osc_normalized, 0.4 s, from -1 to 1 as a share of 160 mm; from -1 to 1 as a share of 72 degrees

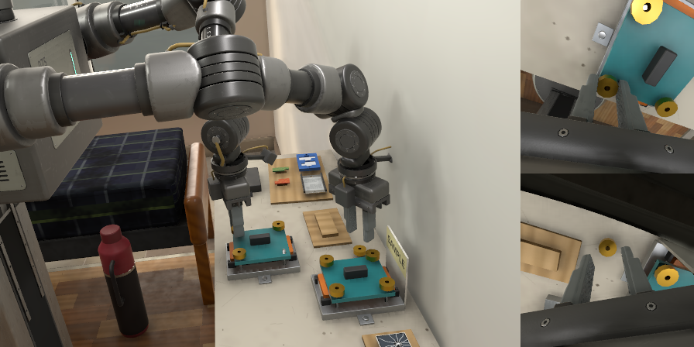R 666 -99 58, 5 4 -100, 57 -82 0, 34. L 427 -51 59, 0 0 -100, 23 -97 0, 23. Camera 491 -902 592, -1 90 -44, 100 -3 -8

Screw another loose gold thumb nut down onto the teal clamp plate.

[0.000, 0.000, 0.000, 0.000, 0.000, 0.000, 0.38, 0.000, 0.000, 0.000, 0.000, 0.001, -0.181, 0.99]
